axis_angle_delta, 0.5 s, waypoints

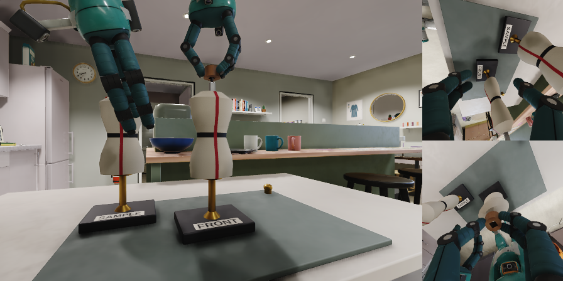R 509 -143 305, -1 1 -100, -50 -86 -1, 21, tips 0 -20 145, 12 18 146, -12 19 146. L 467 -13 209, 29 -30 -91, 96 10 28, 72, tips 0 46 145, 12 -44 147, -12 -44 147. Base. Head -19 0. Camera 179 -29 170, 95 -33 0, -33 -95 0

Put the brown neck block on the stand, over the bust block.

right position: -0.1 0.0 -2.6; rotation: 0.09 0.21 0.97 2.1; gripper: 0.6; thumb: 0.0 0.9 -0.3; index: 0.0 -0.6 -0.2; middle: 0.0 -0.6 -0.2
left gripper: 7.3; thumb: 0.0 0.0 0.0; index: 0.0 0.0 0.0; middle: 0.0 0.0 0.0
base: 0.0 0.0 0.0
